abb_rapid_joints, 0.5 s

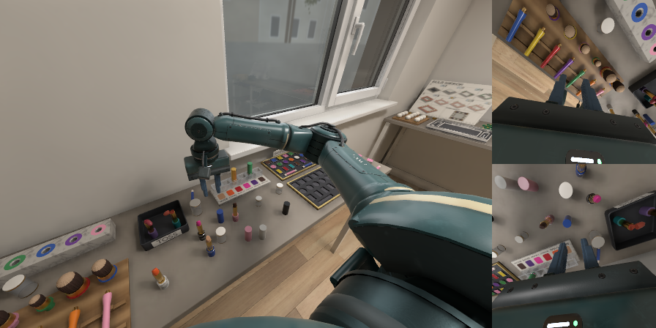R joints 83 39 -76 101 86 -101 -108, 463 -157 124, 1 0 -100, 18 98 0, 27. L joints 109 70 -100 118 -80 94 -101, 385 302 161, 1 0 -100, 51 -86 1, 30. Torso joints 329. Base. Camera 103 -48 474, 69 -45 -57, -54 -84 0
T_ROB_R: MoveAbsJ [82.7,38.6,-75.5,101.4,85.5,-100.6,-107.9], vmax, fine, tool0;
T_ROB_R: g_MoveTo 27.3;
T_ROB_L: MoveAbsJ [109.5,69.8,-99.7,118.4,-80.4,93.9,-100.9], vmax, fine, tool0;
T_ROB_L: g_MoveTo 29.7;
Set_torso [329.0];
Set_base [0.0,0.0,0.0];

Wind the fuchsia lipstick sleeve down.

T_ROB_R: MoveAbsJ [83.9,32.8,-77.5,108.2,87.1,-100.1,-136.2], vmax, fine, tool0;
T_ROB_L: MoveAbsJ [110.1,69.7,-99.2,118.1,-79.7,94.6,-101.0], vmax, fine, tool0;
Set_torso [323.2];
Set_base [0.1,0.0,0.0];
